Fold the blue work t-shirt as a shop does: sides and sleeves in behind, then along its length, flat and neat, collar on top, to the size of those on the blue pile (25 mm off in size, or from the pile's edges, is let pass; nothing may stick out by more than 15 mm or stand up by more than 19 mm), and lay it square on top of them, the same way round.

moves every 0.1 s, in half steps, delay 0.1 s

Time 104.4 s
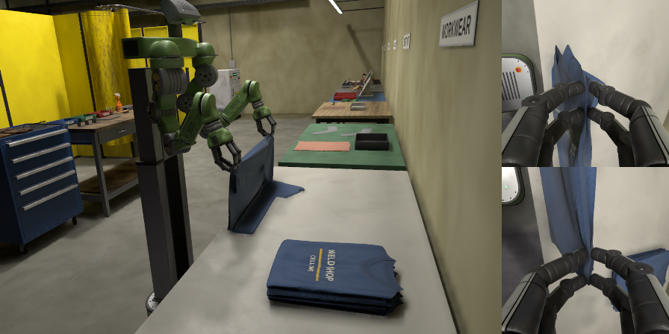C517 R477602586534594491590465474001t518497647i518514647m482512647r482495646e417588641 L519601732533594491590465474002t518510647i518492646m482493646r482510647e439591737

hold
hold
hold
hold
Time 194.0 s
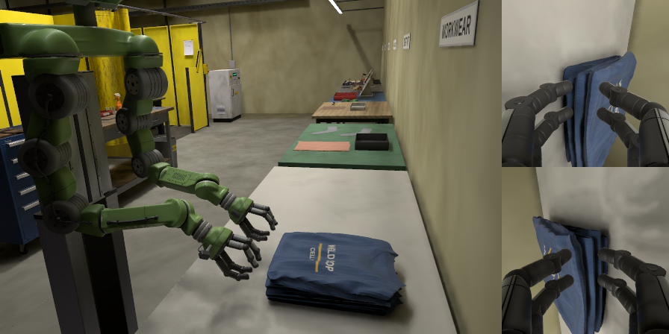C517 R493643479579558480444581515030t519477646i518523646m482523646r482477646e367602491 L508643535579558480556418485030t518523647i518477646m482477646r482523647e397596593

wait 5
R498500500 L500500500
hold
hold
hold
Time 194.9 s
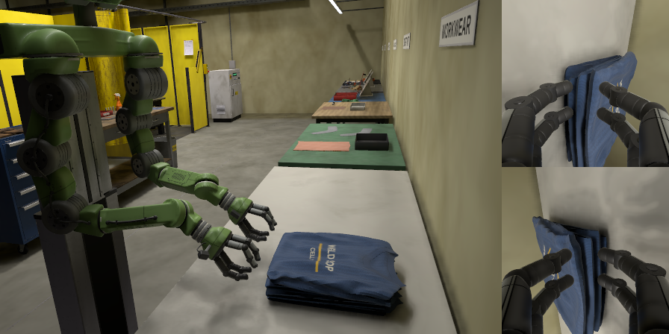C517 R493643479579558480444581515030t519477646i518523646m482523646r482477646e367602491 L508643535579558480556418485030t518523647i518477646m482477646r482523647e397596593

R500498500t500494500i500506500m500506500r500494500 L498498500498502500500t500506500i500494500m500494500r500506500
R500496500500502500500t500488500i500512500m500512500r500488500 L500496500t500511500i500489500m500489500r500511500
R500492500t500484500i500517500m500516500r500483500 L500492500500500502500t500516500i500484500m500484500r500516500
R500490502t500482500i500519500m500518500r500482500 L500490500t500517500i500482500m500482500r500518500
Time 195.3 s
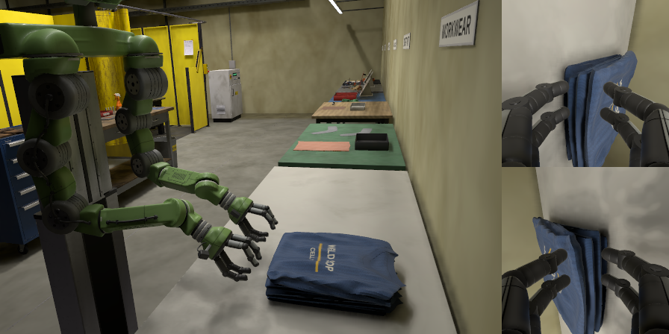C517 R493643479579558479444581515045t519469647i518530646m482530647r482470647e367602491 L508643535579558479556418486044t518531647i518470647m482470647r482530647e397596593

R502488502500500502500t500482500i500519500m500519500r500481500 L500488500500500502500t500518500i500481500m500481500r500519500
R502486500501500504500t500482500i500519500m500519500r500481500 L502484500501500504500t500518500i500481500m500481500r500519500
R502482500501500506500t500484500i500519500m500519500r500481500 L504480499501500506500t500518500i500481500m500481500r500519500
R504478499501500506500t500482500i500519500m500519500r500481500 L504480499t500517500i500481500m500481500r500519500
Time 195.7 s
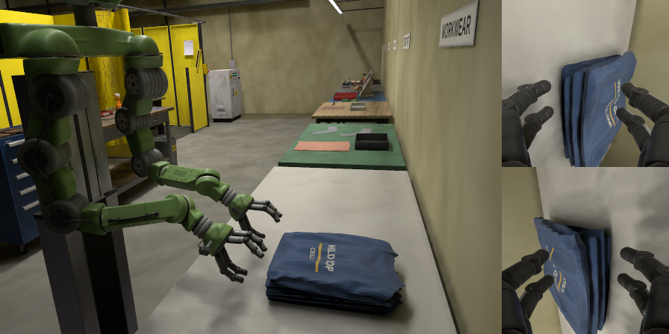C517 R494640479578560479442580515090t519447647i518553647m482552647r482447647e368602491 L508640534577560479558420485089t518553647i518448647m482448647r482552647e398596593

R506476499501500506500t500481500i500518500m500519500r500482500 L506478499501500506500t500519499i500481499m500481499r500519499
R507474496501500506500t500488500 L508474498502500508500t500510500
R507470496501500506500t500494500 L508470498502500508500t500505500
R508470498502500508500i500502500r500498500 L508470498504500507500t500503500i500498500m500498500r500502500
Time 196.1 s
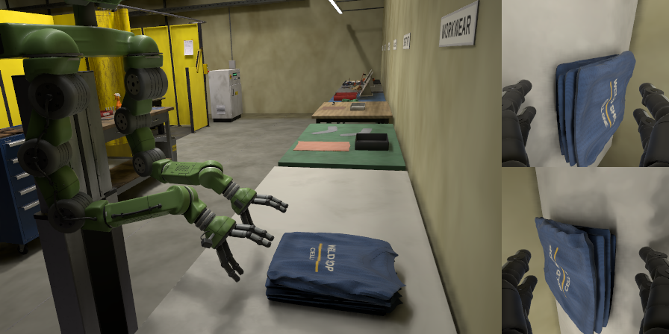C517 R495635478575563480439577516126t519427647i518573647m482574647r482427647e371601491 L510635534574564480562423484126t518572647i518427646m482427646r482573646e400595591

R510468498502500508500 L510468498504500507500t500502500
R512466497504500509500 L512468497502500508500
R514466497504500509500 L514466497502500510500
R514464497502500510500 L514464497502500510500
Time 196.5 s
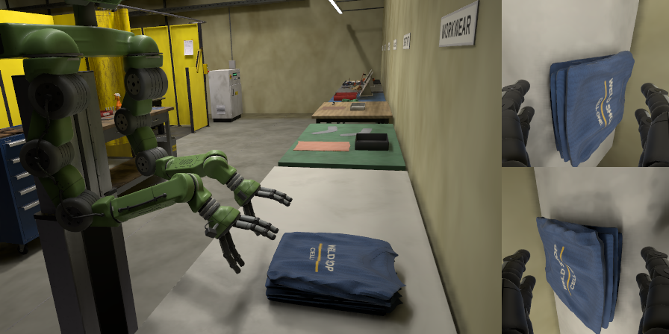C517 R498629478571568481434573518126t519426647i518574647m482574647r482426647e376600491 L512629534571568481566427483126t518574647i518426646m482426646r482574646e403593588

R516466497503500512500e522498499 L516464497502500510500e531482481
R516466497503500512500 L516466497503500512500
R518464496503500512500 L518466496503500512500
R519466494503500512500 L520466496505500511500
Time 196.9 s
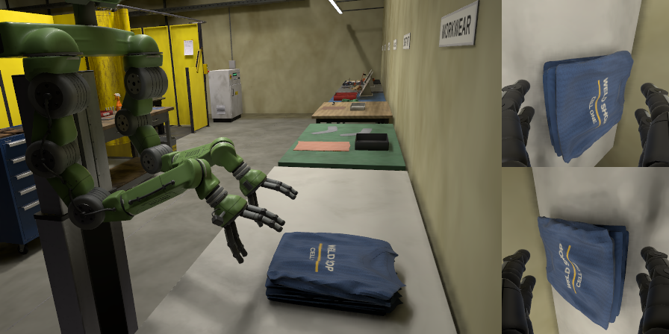C517 R501622477565574483429568519126t519426647i518574647m482574647r482426647e385599491 L516622533565574482572433481126t518574647i518426646m482426646r482574647e410590584

R521466493503500512500 L521464493505500511500
R521466495503500514500 L521466493503500512500
R523464495503500514500 L523466495503500514500
R525464494503502514500 L525466494503500514500
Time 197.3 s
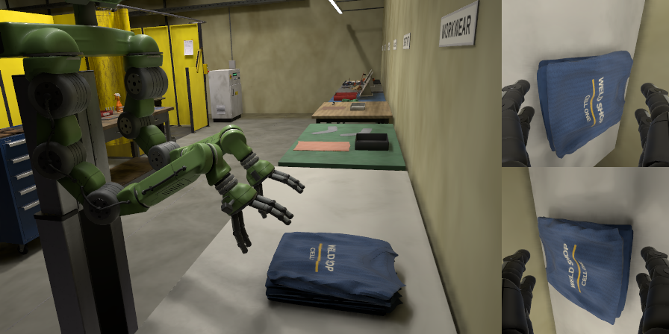C517 R506615476558580485423560520126t519426647i518574647m482574647r482426647e396596490 L520615531558580484577440480126t518574647i518426646m482426646r482574647e418587579

R527466494503502512500 L527466494505500511500
R527468492505500511500 L527466494505500511500
R527468492505500513500 L527468492503500514500
R527466492503500514500 L529468492503500514500
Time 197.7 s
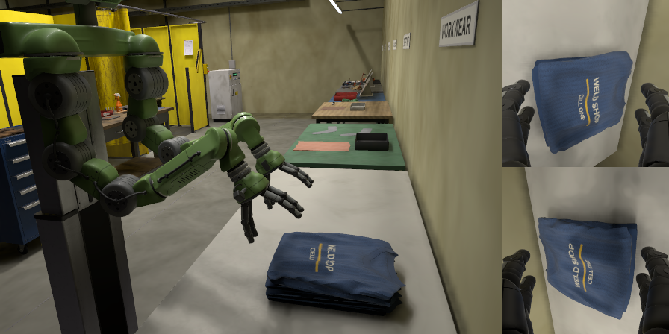C517 R512609474551585487418552522126t519426647i518574647m482574647r482426647e409590489 L526608530550585486582448478126t518574647i518426646m482426646r482574647e429581574

R529470494503500512500 L531470493503500512500
R531470493503500512500 L531470493503500512500
R529472492503500512500 L529472494505500511500
R529472492503500512500 L529474492505500511500
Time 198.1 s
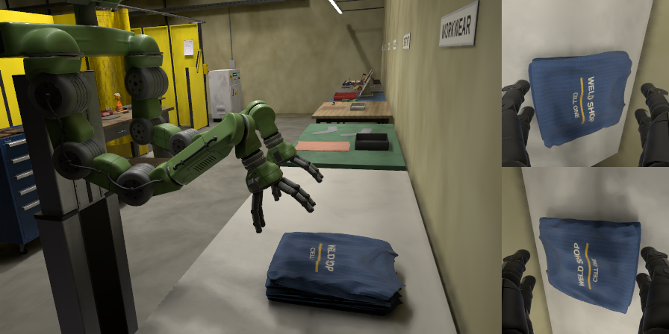C517 R518602473542590488413544524126t519426647i518574647m482574647r482426647e421582487 L533603528542590488587456477126t518574647i518426646m482426646r482574647e440574569

R529476492503500512500 L529474492503500512500
R529476492505500511500 L529476494502500510500
R527478492504500509500 L529478494502502510500
R527478494502500508500 L527480492502502510500
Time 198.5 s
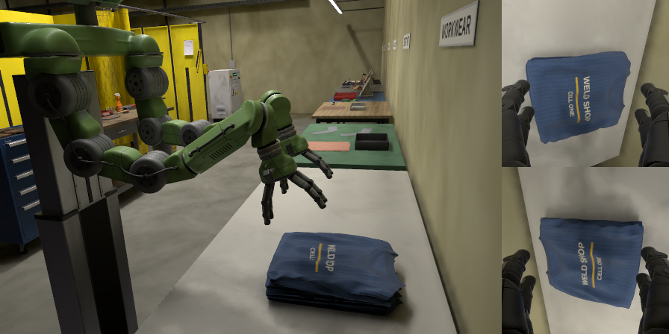C517 R525598471534594491410535525126t519426647i518574647m482574647r482426647e432573485 L540598527534593490590464476126t518574647i518426646m482426646r482574647e451566565

R525482494502500508500 L527480492502500510500
R525484494502500510500 L525482494502500508500
R523484495502500508500 L523484495502500508500
R521484493501500506500 L521486495502500508500
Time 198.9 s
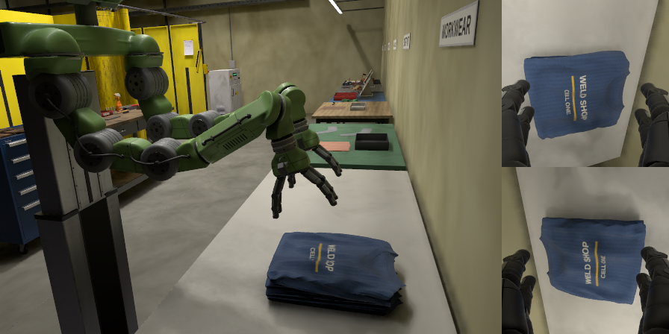C517 R531595469527596492407528525126t519426647i518574647m482574647r482426647e441564483 L546595525527596492592471475126t518574647i518426646m482426646r482574647e460557561

R517488494501500506500 L520488496501500506500
R515488495501500506500 L517490494501500504500
R514490497501502506500 L513490495501500504500
R512490497 L512490497501500504500
